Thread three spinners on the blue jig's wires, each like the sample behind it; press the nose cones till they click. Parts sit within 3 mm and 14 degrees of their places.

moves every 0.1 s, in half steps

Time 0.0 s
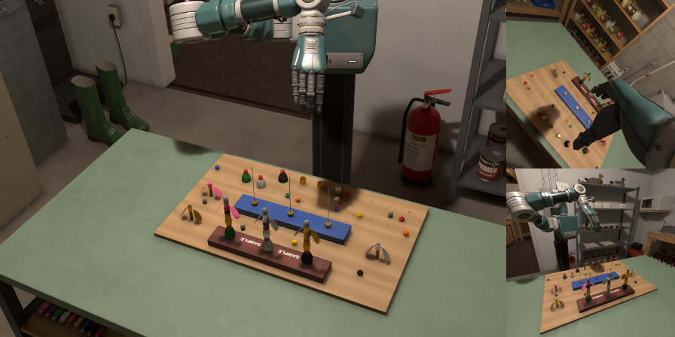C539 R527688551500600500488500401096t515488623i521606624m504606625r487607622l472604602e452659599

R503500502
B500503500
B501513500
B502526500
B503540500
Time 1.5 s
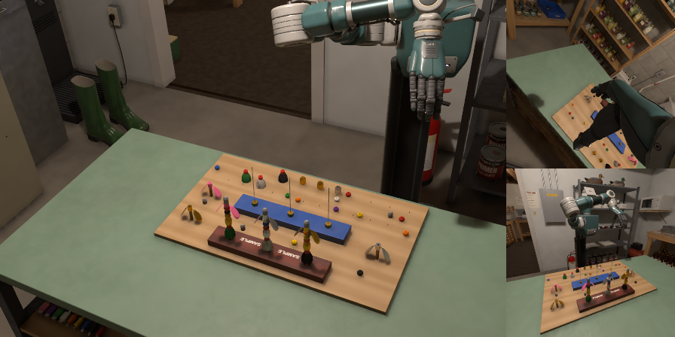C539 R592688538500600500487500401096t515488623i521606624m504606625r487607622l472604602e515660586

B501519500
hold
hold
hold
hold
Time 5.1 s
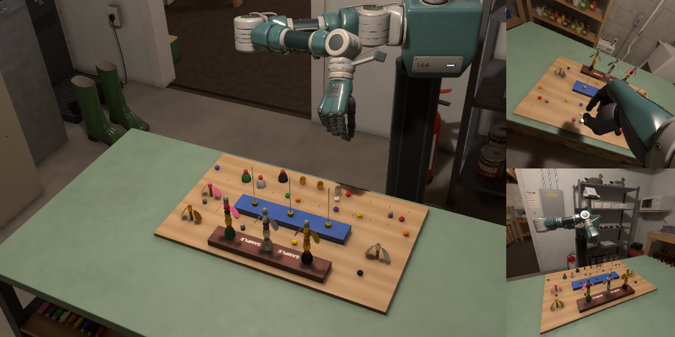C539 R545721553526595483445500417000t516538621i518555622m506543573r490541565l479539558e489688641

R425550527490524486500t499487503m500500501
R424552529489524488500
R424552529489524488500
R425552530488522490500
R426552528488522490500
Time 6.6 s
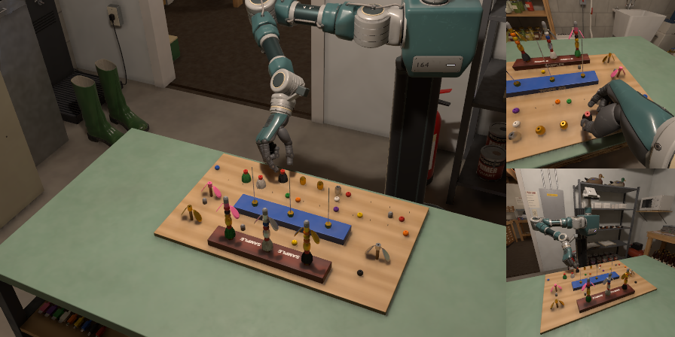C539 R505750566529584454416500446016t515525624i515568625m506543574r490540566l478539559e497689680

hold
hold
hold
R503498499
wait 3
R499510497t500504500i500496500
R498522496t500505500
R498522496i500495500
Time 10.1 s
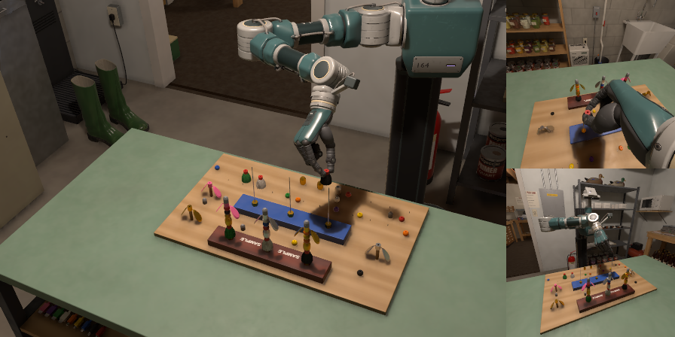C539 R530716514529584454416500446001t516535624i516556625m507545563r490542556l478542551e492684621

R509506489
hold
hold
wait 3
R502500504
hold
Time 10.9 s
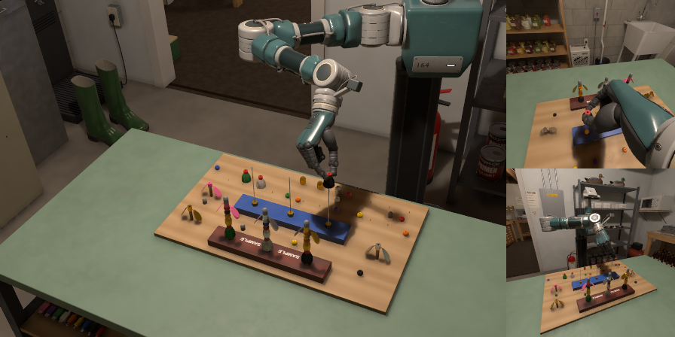C539 R530717513529584454416500446001t516535624i516556625m507545563r489542556l478542551e493684619

hold
hold
R503502502
R503504502
R503508502
R503510502
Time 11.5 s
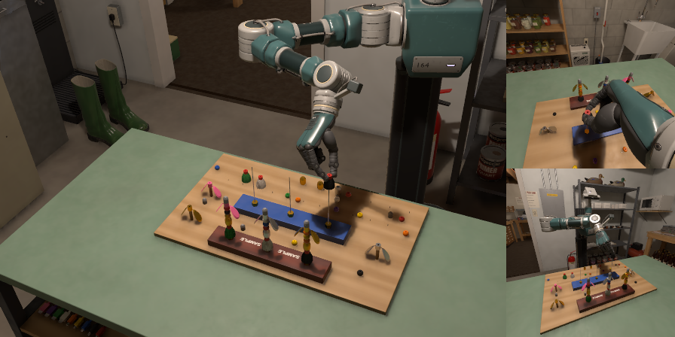C539 R531718513529584454416500446001t516535624i516556625m507545563r489542556l478542551e493684619

R503514502
R502520501
R502530501
R502540501
R503550502
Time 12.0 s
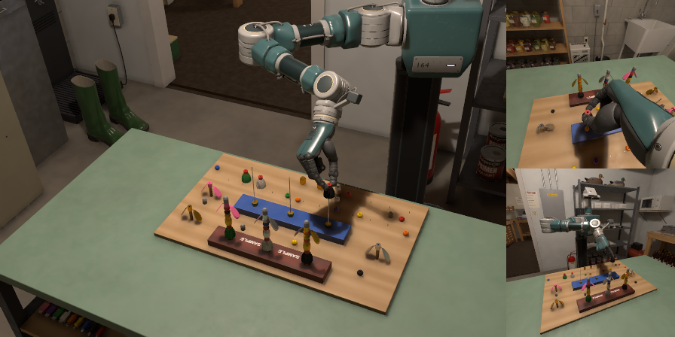C539 R531726513529584454416500446001t516535624i516556625m507545563r489542556l478542551e492686619

R503556502
R502560501
R502562501
R503558502t500513495i502489496r500501500
R503550502
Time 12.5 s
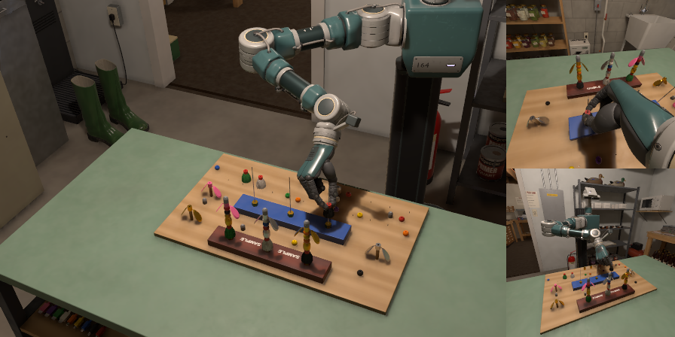C539 R531741513530584454416500446000t516535624i516556625m507545563r490543556l478542551e492691618

R503540502e501504496
R502528501
R502512501
hold
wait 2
R502500501t501506498i501494498
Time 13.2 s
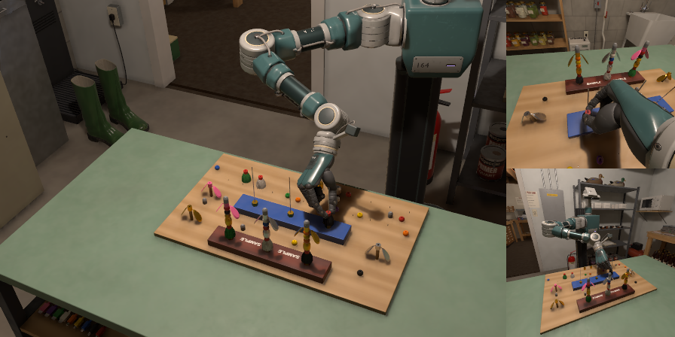C539 R531746513530584454416500446000t515535623i516556625m507545563r490543556l478542551e493692618

R502502501t500500501i500499500
Rt500499500i500501500
R503500502t500499500i500502500
R502498504t500499499i500502500
R500498507t500498500i499503500
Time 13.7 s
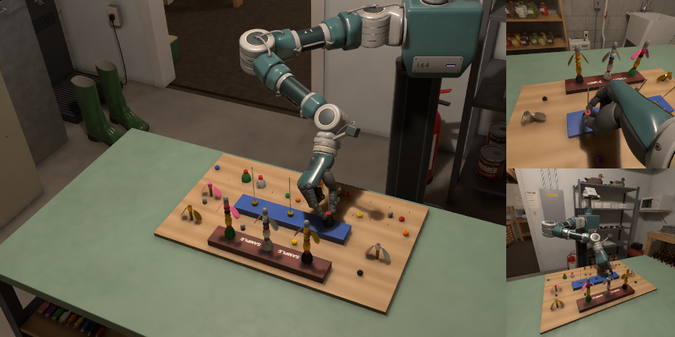C539 R531747513530584454416500446004t515533624i516559625m507545563r490543556l478542551e493692618

R496498521502502501500t500491500i499509500m500498503r500498503l501498502
R492498538i499510500m500498505r500497504l501498503
R493502558505504503500m500499508r500498507l501498506
R497508574508506505500i500504500
R504512589512506508500m500500504r500500504l500499503
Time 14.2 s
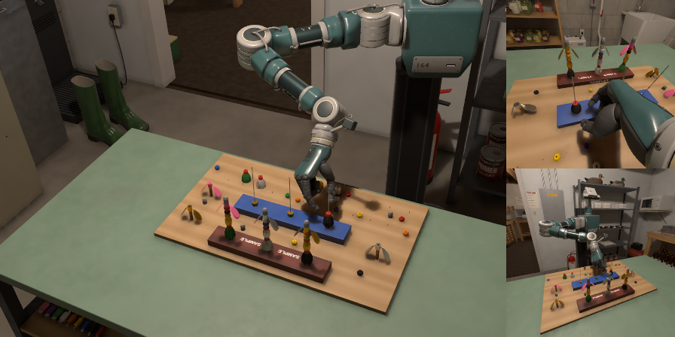C539 R529747524526586456414500448017t515524624i515569625m507543571r490540563l479539557e491692625

R505512594516506508500m500500502l500500502
R507514595516506508500m500500502r500500502
R507514591516506508500r500500502l501500502
R505514580513504506500m500501502
R505510565509504504500
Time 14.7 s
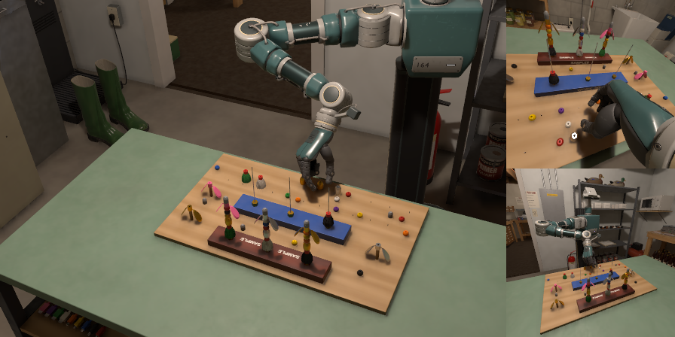C539 R529751547519592466412500453017t515524624i515570625m507543573r490540566l479539559e489692637

R504510548505502503500
R502508533503502502500
R502504516
hold
hold
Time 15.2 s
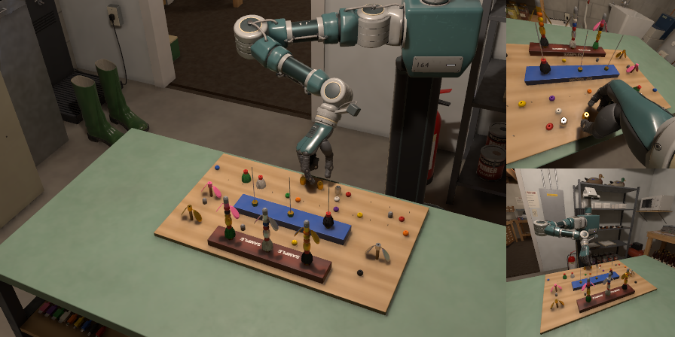C539 R529753554517593468411500454018t515524624i515570625m507544574r490540566l479539560e489693642

hold
hold
R501516503t500503500i500496500
R501530503
R501530503t500503501i500496500
R502518501t500503501i500496500
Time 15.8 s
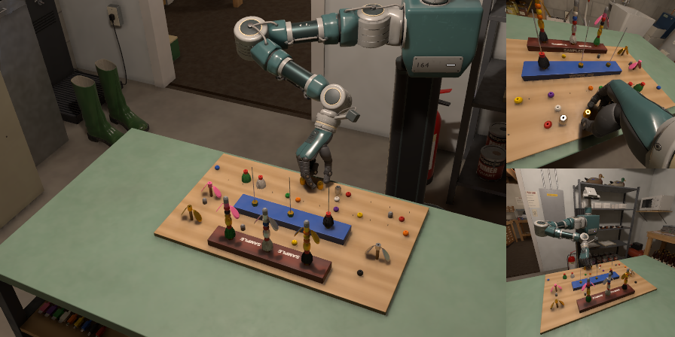C539 R529757554517593468411500454013t515527624i515567625m507544574r490540566l479539560e489693641

R503508502t500503500i500496500
R503502502t500505500i500495500
Rt500505500i500495500
Rt500504500i500495500
Rt500505500i501495500
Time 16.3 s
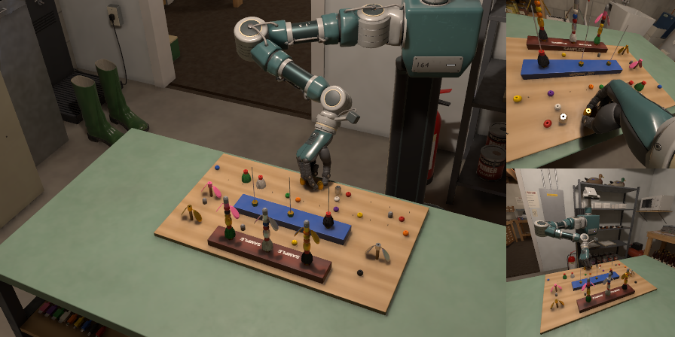C539 R529758554517593468411500454005t515532625i515560626m507544574r490540566l479539560e489694640

R502496501t500504499i501496499
R502488501t501510497i502492497m500500497r500500498l500501498
R502478497t501515495i502487495r500500497l501500497
R504468486500502500500i502487495m500500497l501500497
R505460470500504500500t502514496i502485495m500500497r500500497l501500497
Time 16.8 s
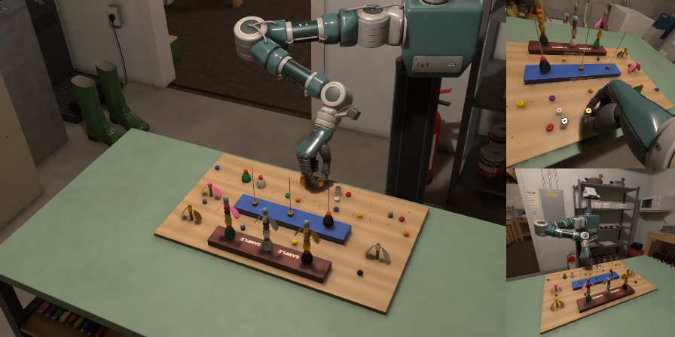C539 R529754552517593468411500455003t514534624i516559625m507544571r490540563l479539557e489693640

R505450453500506500500m500500497r500500497
R505442438500506500500t503514495m500500497l500500498e503484445
R505434431499508502500m500500497r500500497l500500498e510480434
R507430428499510502500e513476432
R507432428500510500500m500500497r500501497l500501498
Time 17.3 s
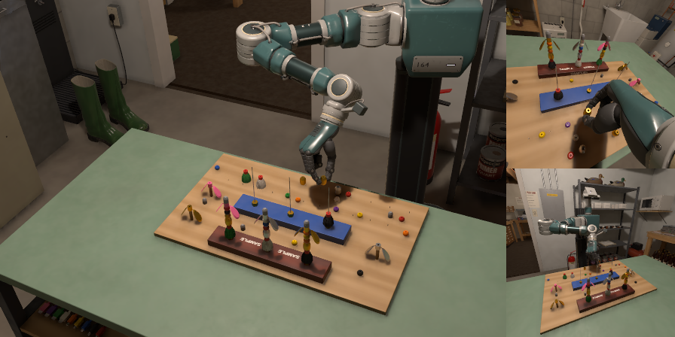C539 R530739536514593467408500461003t515534624i516559626m507544567r490540559l479539553e491689625

R506432425500510500500
R505432427500508500500m500500497r500501498l500501498
R506434432499508502500
R505446441499508502500
R505458448499506502500m500501499r500501499l500501499
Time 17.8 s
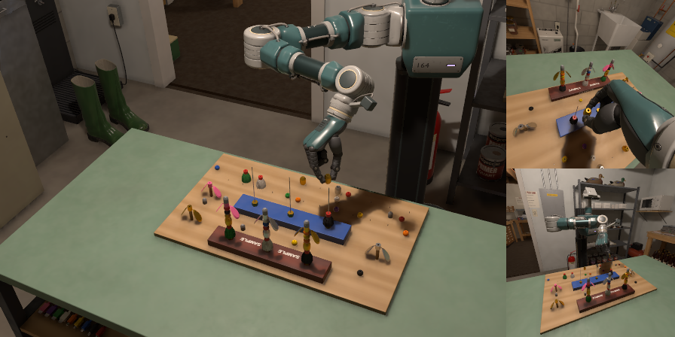C539 R531723518511593466405500468003t515534624i516559626m507544564r490541557l478541551e496684609

R504474462500504500500
R503484473498504499500
R503492488r499501499
hold
hold
R502502501
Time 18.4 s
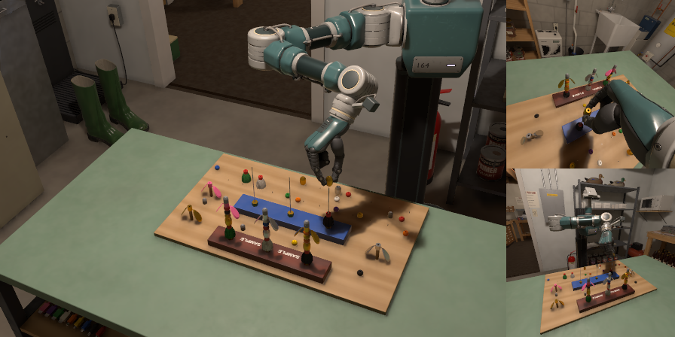C539 R531721513511593465405500470003t515534624i516559626m507545563r490543556l478541551e499682603

R502506501
R502510501
R502512504
R502514504
R503516502
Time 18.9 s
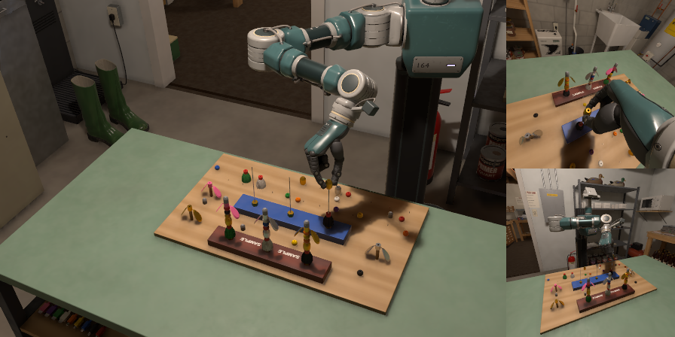C539 R531723513511593465405500470003t515534624i516559626m507545563r490543556l478541551e499683604

R503526502
R503534502
R501544503
R502550501t504514496e501510498
R502550501
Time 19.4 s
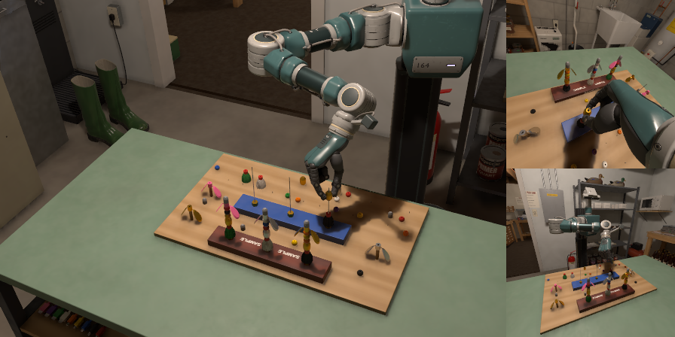C539 R531733513511593466405500470003t516534624i516559626m507545563r490543556l478541551e499686603

R502544501
R501536503
R502528501
R503514502
hold
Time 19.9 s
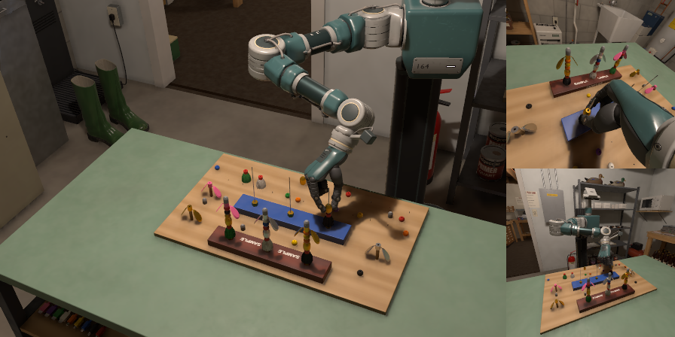C539 R531742513511593465405500470004t517533624i516559626m507545563r490543556l478541551e499689603

hold
Rt501515496
Rt500511497i501489496
R502500501t500504499i500496499
R502502501t501500500i500501500
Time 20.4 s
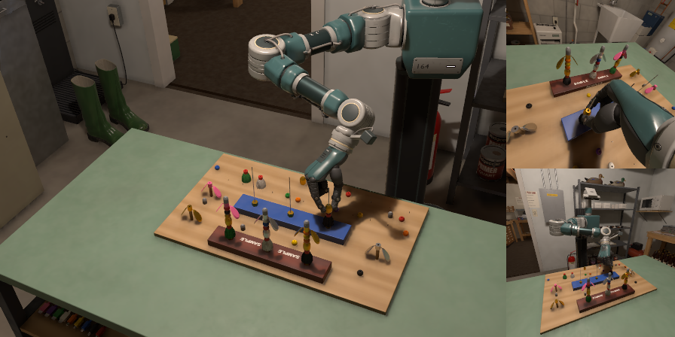C539 R531742513511593465405500470004t516533625i516559626m507545563r490543556l478541551e499689603

Rt501499500
Rt501498500i501502500
R502498504t500498500i500502500
R499498509t500495500i500506500m500500502r500499501l500499501
R493496522t499494500i499507500m500501504r501497503l501497503
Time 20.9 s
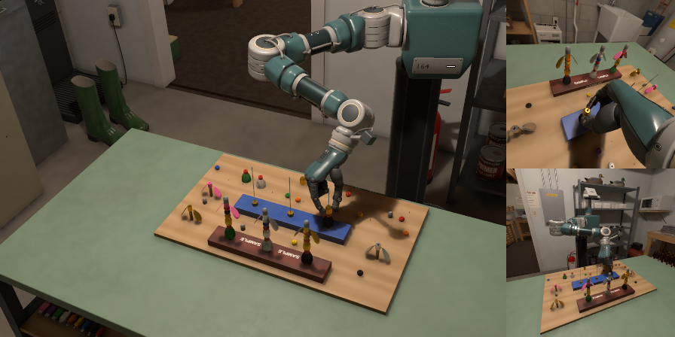C539 R531742514511593465405500470009t517529625i516563626m507545563r490542556l478541551e499689603

R484496535m500499505r500498506l500499504
R473500552502502501500t499498500m499500506r500499504l501499503
R463506564m499499505r500500503l501500506
R451510575m500500503r500501504
R443512580500502500500m500500502
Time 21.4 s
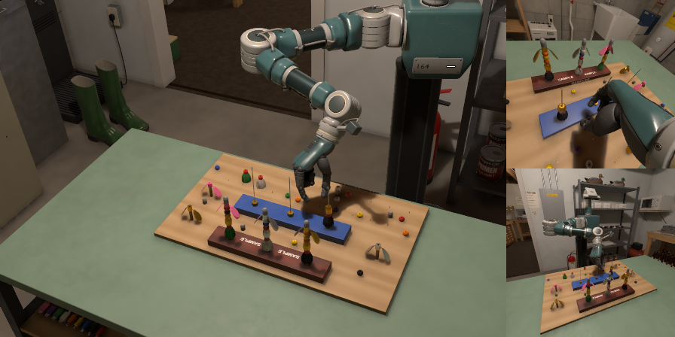C539 R523743527510593466404500471016t516525625i515569626m506544571r490540562l479539558e493690618

R437512578m500500502r500501503
R433512573500500500500r500500502
R429512571
R428512570499498502500m500499501r500499501
R431512569
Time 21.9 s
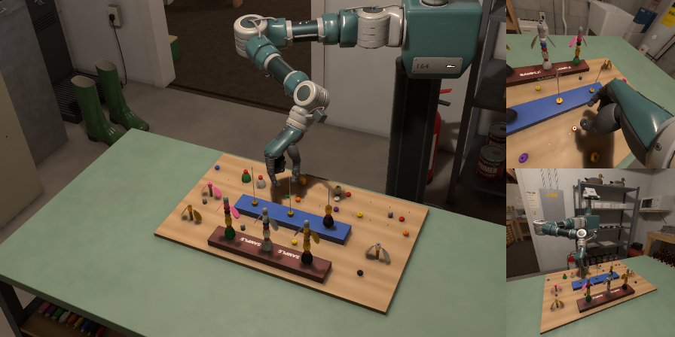C539 R505747545510593465404500471016t516525625i515569626m506544573r490541566l479539559e489692644

R436512565502498501500m500499501
R445510557m500500501
R455510547
R468508534
R479508522
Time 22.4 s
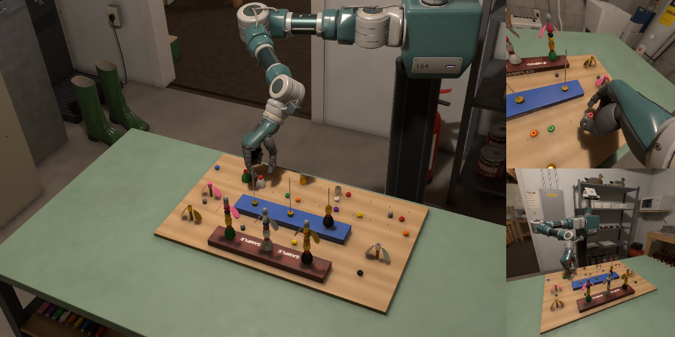C539 R491750558511594466405500470016t516525625i515569626m506543574r490540566l479539559e491692663

R491504511
hold
hold
hold
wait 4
R503510499t499507500i500493500
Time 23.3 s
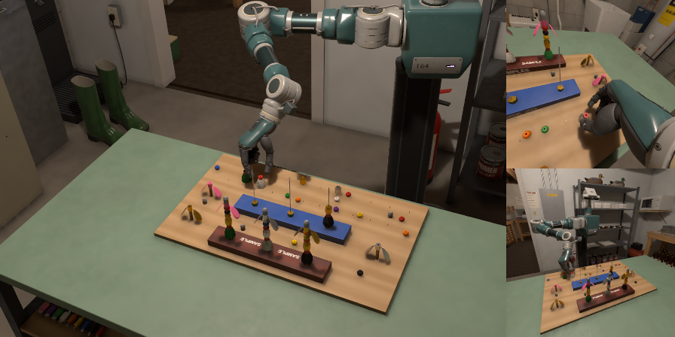C539 R490750560510594466405500470016t516525625i515569626m506543574r490540566l479539559e492692664

R502520501
R502520501t499507499i500493499
R502512501t500506499i500493499
Rt500505500i500494500
hold
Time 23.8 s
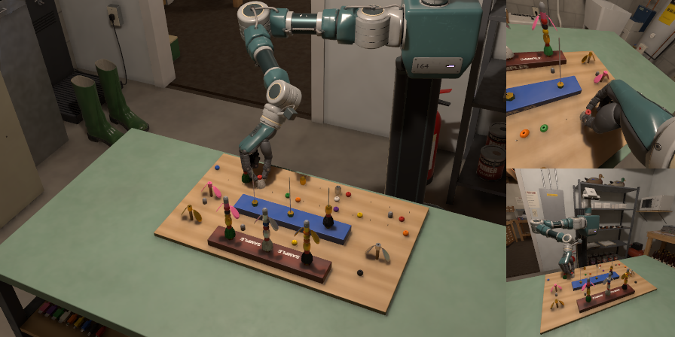C539 R490754559510594466405500470002t515534624i516559626m506544574r490540566l479539559e491692663

Rt500500499i500499500
Rt501506498i501495498m500500499r500500499
Rt501511496i502490496m500500497r500500497l500500498
R502496501t501514495i502487494
R502486501i502488495m500500497r500500497l501500497
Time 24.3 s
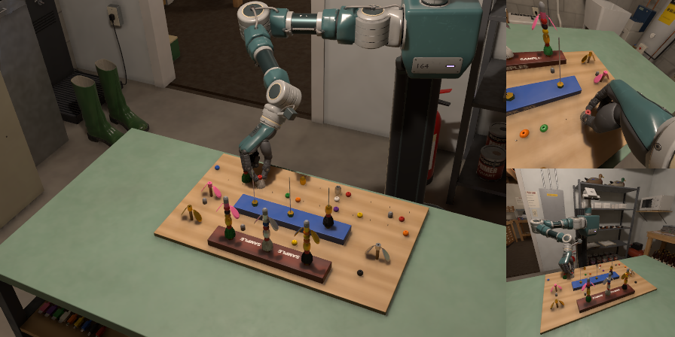C539 R490754559510594466405500470000t515535624i516556625m506544572r490540564l479539558e491692663

R504474498t502514495i502487495m500500497r500500497
R509460487t502514496m500500497r500500497l501501498
R515450474m500500497r500500497l500500498
R521440457m500500497r500500497l500500498
R529434445
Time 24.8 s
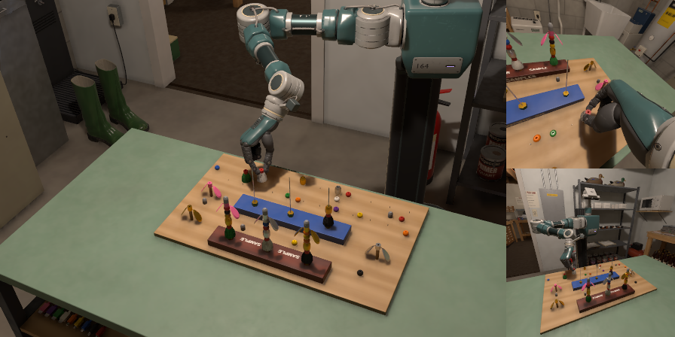C539 R492744555510594466405500470000t514536624i516557625m506544568r490540560l479540554e490692659

R535430437m500500497r500501497l500501498
R537430436e493488426
R535428437m500500497l500501498e496484426
R533426438498500499500e502482427
R531428442m500501498r499501499l500501499e506480430
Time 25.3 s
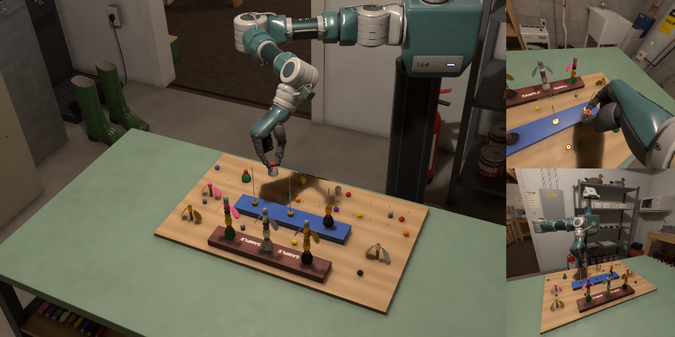C539 R500726538511593466405500470000t515536624i516557625m507544564r490541557l479541552e489689640

R531434446
R531450449
R532470454t503513495r500502499
R528490465
R521500478
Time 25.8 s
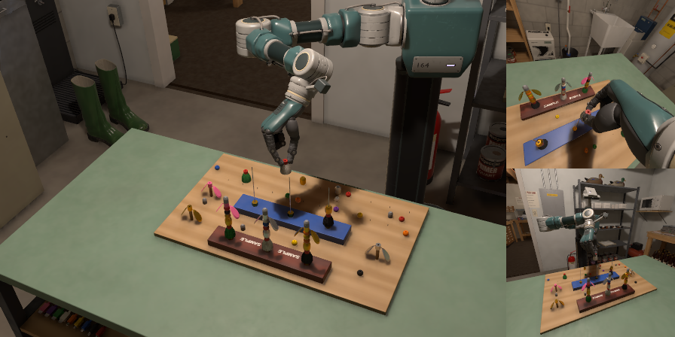C539 R507716525511593466405500470000t515536624i516557625m507545563r490543556l478542551e491684625

R514504490
hold
R502500501
hold
hold
